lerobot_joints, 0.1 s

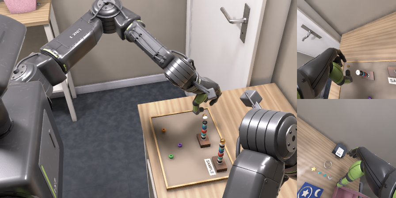R joints 93 36 -58 89 -118 98 -137, 573 -194 304, 0 0 -100, 100 0 0, 96, tips 15 -12 123, 21 106 124, 4 106 125, -13 107 122, -28 104 102. L joints 107 44 -114 107 61 -78 98, 537 230 117, 0 0 -100, -87 -49 0, 17, tips 17 -24 106, 18 -67 108, 6 -43 71, -10 -40 63, -21 -39 57. Torso joints 359. Base. Camera 271 -485 853, 9 73 -67, 98 -17 -5
{"right_j1.pos": 92.6, "right_j2.pos": 36.4, "right_j3.pos": -58.1, "right_j4.pos": 88.8, "right_j5.pos": -117.5, "right_j6.pos": 98.1, "right_j7.pos": -137.3, "right_grip.pos": 100, "right_thumb_x.pos": 15.0, "right_thumb_y.pos": -12.0, "right_thumb_z.pos": 123.1, "right_index_x.pos": 21.1, "right_index_y.pos": 105.6, "right_index_z.pos": 124.2, "right_middle_x.pos": 4.0, "right_middle_y.pos": 106.2, "right_middle_z.pos": 125.3, "right_ring_x.pos": -12.5, "right_ring_y.pos": 106.7, "right_ring_z.pos": 121.6, "right_little_x.pos": -28.2, "right_little_y.pos": 104.4, "right_little_z.pos": 102.2, "left_j1.pos": 107.4, "left_j2.pos": 43.9, "left_j3.pos": -113.5, "left_j4.pos": 106.8, "left_j5.pos": 60.8, "left_j6.pos": -78.0, "left_j7.pos": 97.8, "left_grip.pos": 17, "left_thumb_x.pos": 16.9, "left_thumb_y.pos": -23.6, "left_thumb_z.pos": 106.4, "left_index_x.pos": 18.1, "left_index_y.pos": -67.0, "left_index_z.pos": 107.6, "left_middle_x.pos": 6.2, "left_middle_y.pos": -43.4, "left_middle_z.pos": 71.5, "left_ring_x.pos": -10.1, "left_ring_y.pos": -40.3, "left_ring_z.pos": 63.1, "left_little_x.pos": -21.3, "left_little_y.pos": -39.2, "left_little_z.pos": 56.6, "t1.pos": 358.6, "forward.pos": 0.0, "left.pos": 0.0, "turn_left.pos": 0.0}

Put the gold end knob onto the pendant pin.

{"right_j1.pos": 92.3, "right_j2.pos": 36.5, "right_j3.pos": -58.2, "right_j4.pos": 89.1, "right_j5.pos": -117.7, "right_j6.pos": 97.9, "right_j7.pos": -137.1, "right_grip.pos": 100, "right_thumb_x.pos": 14.9, "right_thumb_y.pos": -11.9, "right_thumb_z.pos": 123.1, "right_index_x.pos": 21.1, "right_index_y.pos": 105.6, "right_index_z.pos": 124.3, "right_middle_x.pos": 3.9, "right_middle_y.pos": 106.2, "right_middle_z.pos": 125.3, "right_ring_x.pos": -12.6, "right_ring_y.pos": 106.7, "right_ring_z.pos": 121.6, "right_little_x.pos": -28.2, "right_little_y.pos": 104.3, "right_little_z.pos": 102.2, "left_j1.pos": 103.1, "left_j2.pos": 46.7, "left_j3.pos": -115.6, "left_j4.pos": 104.6, "left_j5.pos": 55.8, "left_j6.pos": -72.9, "left_j7.pos": 96.8, "left_grip.pos": 15, "left_thumb_x.pos": 17.9, "left_thumb_y.pos": -26.3, "left_thumb_z.pos": 106.2, "left_index_x.pos": 17.8, "left_index_y.pos": -67.6, "left_index_z.pos": 107.7, "left_middle_x.pos": 6.2, "left_middle_y.pos": -43.5, "left_middle_z.pos": 73.2, "left_ring_x.pos": -10.2, "left_ring_y.pos": -40.1, "left_ring_z.pos": 64.7, "left_little_x.pos": -21.1, "left_little_y.pos": -39.1, "left_little_z.pos": 57.8, "t1.pos": 361.4, "forward.pos": 0.1, "left.pos": 0.0, "turn_left.pos": 0.0}
